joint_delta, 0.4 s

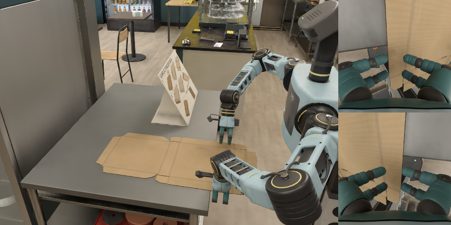R joints 79 70 -106 131 -97 50 -33, 330 -137 0, -1 43 -90, 2 -90 -43, 26, tips 19 -23 109, 19 20 108, -19 20 108, -19 -22 109. L joints 94 73 -123 133 -94 46 -34, 326 157 1, 0 -44 -90, 1 -90 44, 25, tips 19 22 109, 19 -19 108, -19 -20 108, -19 22 109. Torso joints 742. Base. Camera 327 989 771, 20 -85 -48, -97 -23 0

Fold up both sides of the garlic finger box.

R468496494476521433458502t500500500i500502501m500502501r500500500 L472490489473528433451503t500500500i500497501m500497501r500500500 T499 B500500500
